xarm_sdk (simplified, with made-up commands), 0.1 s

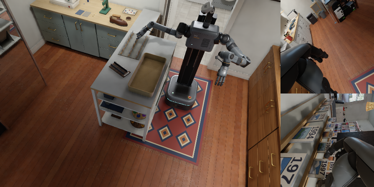R -69 -730 60, 2 -71 -71, 99 -10 12, 36, tips 16 11 123, 27 82 125, 6 44 75, -13 40 67. L 570 207 300, 0 0 -100, -100 0 0, 96, tips 17 13 122, 29 -106 123, 6 -107 125, -18 -107 121. Base. Camera 1910 -186 1583, -59 -13 -79, -29 96 6
right.set_servo_cartesian([-69.1, -729.8, 60.1, 170.1, 44.0, 77.2])
right.set_gripper_position(316)
right.move_thumb(16.5, 10.8, 123.1)
right.move_index(26.8, 82.0, 124.8)
right.move_middle(5.6, 43.8, 75.0)
right.move_ring(-13.1, 40.2, 66.6)
left.set_servo_cartesian([570.4, 207.4, 299.9, 180.0, 0.0, -90.0])
left.set_gripper_position(850)
left.move_thumb(16.9, 12.7, 122.0)
left.move_index(29.1, -106.0, 123.5)
left.move_middle(5.6, -106.9, 124.6)
left.move_ring(-18.0, -107.0, 121.0)
base.move(0.0, 0.0, 0.0)

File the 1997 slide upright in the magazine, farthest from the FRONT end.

right.set_servo_cartesian([-69.1, -729.9, 60.3, 170.1, 44.0, 77.2])
right.set_gripper_position(253)
right.move_thumb(16.5, 16.8, 123.1)
right.move_index(25.8, 77.0, 124.8)
right.move_middle(5.6, 43.8, 75.8)
right.move_ring(-13.1, 40.1, 67.2)
left.set_servo_cartesian([570.4, 207.3, 299.9, 179.9, 0.0, -90.0])
